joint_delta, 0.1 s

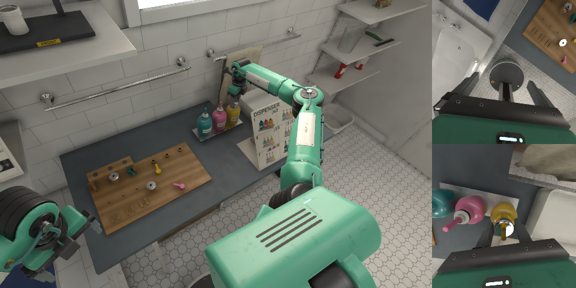R joints 107 77 -121 59 -79 80 162, 516 -780 150, 0 0 -100, -4 -100 0, 47. L joints 111 38 -85 117 -67 99 -99, 454 122 371, 0 0 -100, 0 -100 0, 110. Torso joints 599. Base. Camera 149 98 957, 29 -56 -78, -84 -54 8

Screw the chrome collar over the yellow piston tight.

R484503520502494502243499 B500500500
